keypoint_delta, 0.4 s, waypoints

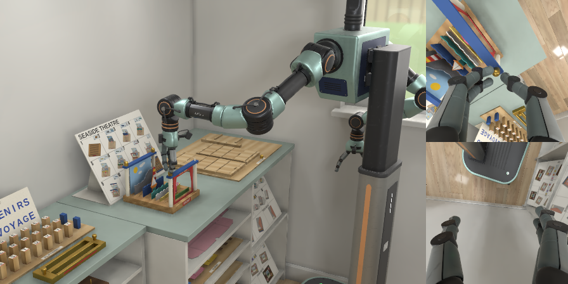R 647 889 2228, 0 100 0, -95 0 31, 126, tips 0 -75 146, 12 74 147, -12 74 147. L -153 699 1767, -2 100 4, 36 5 -93, 11, tips 0 15 145, 12 -14 147, -12 -14 146. Base. Camera 882, 0 32 95, 100 0 0

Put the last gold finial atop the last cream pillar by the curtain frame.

R500500500t500500500i500500500m500500500 L504477502507502488492500514t500508500i500493500m500493500 B500500500
